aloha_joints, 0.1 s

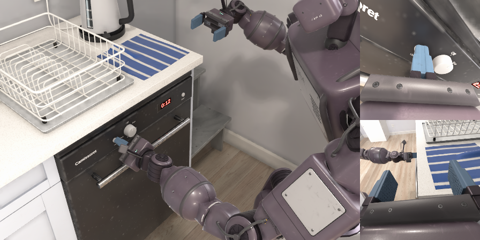R joints -11 34 55 121 -53 69 -67, 403 -499 1003, 73 67 -7, 68 -73 12, 94. L joints 54 7 -47 69 100 10 137, 705 -181 772, 71 -70 -1, -61 -62 50, 0. Torso joints 153. Camera 580 743 1607, -6 -78 -63, -100 7 0
[0.947, 0.118, -0.812, 1.212, 1.744, 0.182, 2.389, 0.00, -0.185, 0.594, 0.964, 2.106, -0.921, 1.203, -1.166, 1.00, 0.153]

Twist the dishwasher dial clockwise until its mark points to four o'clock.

[0.907, 0.183, -0.884, 1.345, 1.948, 0.255, 2.211, 0.43, -0.185, 0.594, 0.965, 2.106, -0.921, 1.203, -1.165, 1.00, 0.152]
